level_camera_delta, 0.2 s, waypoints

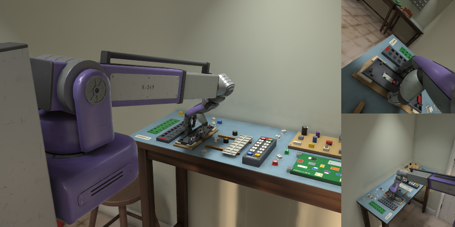R 78 536 1261, 2 100 0, -84 1 55, 57, tips 15 10 123, 21 82 123, 4 82 123, -12 82 120, -28 78 107. Base. Camera 559, -1 34 94, 100 3 0

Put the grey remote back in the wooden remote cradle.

R500500500500500500509t500495499i500505500m500505500r500506500l500506498 B500500500
